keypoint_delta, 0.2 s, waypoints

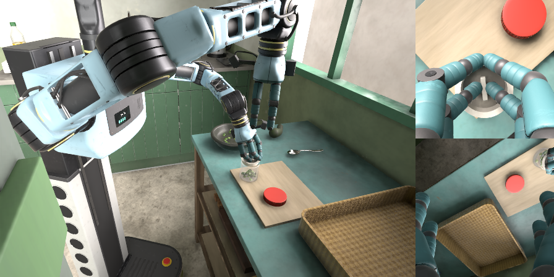R 139 246 563, 0 100 0, 23 0 97, 112, tips 19 -66 131, 19 66 131, -19 66 131, -19 -66 131. L 183 521 775, 41 89 -19, -43 0 -90, 0, tips 19 5 131, 19 -8 131, -19 -10 131, -19 9 131. Base. Camera 633, 1 50 87, 100 -2 0

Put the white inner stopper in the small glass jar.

R500500500 L502506500t500497499i500503499m500505498r500495498 B500500500
